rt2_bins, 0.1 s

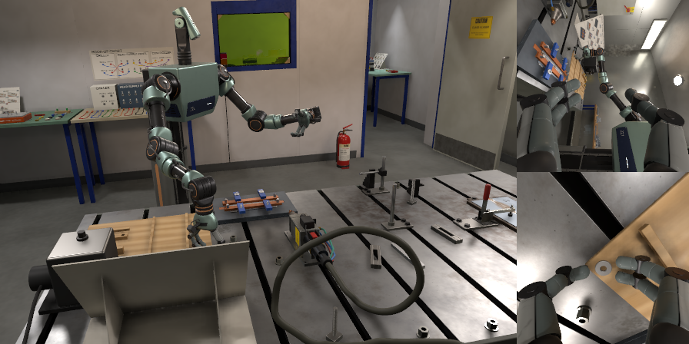R 513 -568 9, -1 0 -100, -100 3 0, 33, tips 0 -26 130, 12 24 131, -12 24 131. L 546 143 295, -6 -100 -4, -7 -4 100, 64, tips 0 41 146, 12 -40 147, -12 -40 147. Base. Camera 1217 -1500 707, -44 83 -34, 89 46 -4

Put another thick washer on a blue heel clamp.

0 128 128 127 128 128 128 188 128 128 128 128 128 128 128 128 128 128 128 128 128 128 128 126 128 128 128 128 128 128 128 128 128 128 128 128
